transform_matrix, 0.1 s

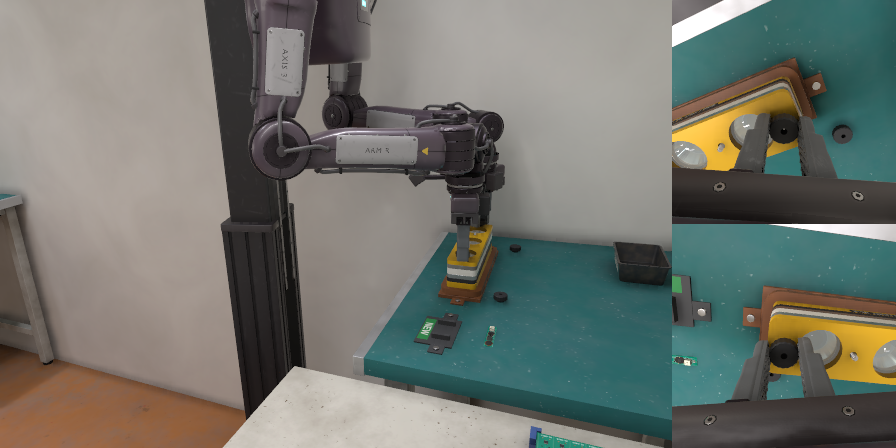R 317 -73 89, 0 0 -100, 1 100 0, 24. L 362 129 88, 0 0 -100, 64 77 0, 24. Base. Camera 278 -992 446, -21 93 -31, 98 20 -5
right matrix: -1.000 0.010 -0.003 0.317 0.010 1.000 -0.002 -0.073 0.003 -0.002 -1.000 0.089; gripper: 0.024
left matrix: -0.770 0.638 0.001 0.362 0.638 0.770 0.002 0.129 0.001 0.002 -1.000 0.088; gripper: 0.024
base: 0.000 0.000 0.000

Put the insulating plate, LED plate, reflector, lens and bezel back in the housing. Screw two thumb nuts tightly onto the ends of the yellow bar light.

right matrix: -0.882 0.471 -0.005 0.317 0.471 0.882 -0.001 -0.073 0.004 -0.003 -1.000 0.088; gripper: 0.015
left matrix: -0.388 0.922 0.001 0.361 0.922 0.388 0.002 0.128 0.001 0.001 -1.000 0.089; gripper: 0.015
